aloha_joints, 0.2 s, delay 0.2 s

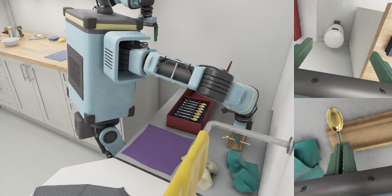R joints 91 71 -116 85 90 -56 78, 400 -521 42, 1 0 -100, 89 46 0, 4. L joints 133 41 -101 122 -63 87 -78, 331 153 387, 0 0 -100, -41 91 0, 110. Torso joints 511. Base. Camera -370 -987 750, 45 74 -50, 85 -53 -2
[2.313, 0.716, -1.757, 2.127, -1.097, 1.520, -1.361, 1.00, 1.592, 1.231, -2.025, 1.481, 1.567, -0.978, 1.360, 0.03, 0.511, 0.000, 0.000, 0.000]

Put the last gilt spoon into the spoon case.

[2.319, 0.717, -1.754, 2.129, -1.094, 1.522, -1.358, 1.00, 1.764, 1.311, -2.027, 1.577, 1.566, -1.141, 1.201, 0.03, 0.509, 0.000, 0.000, 0.000]
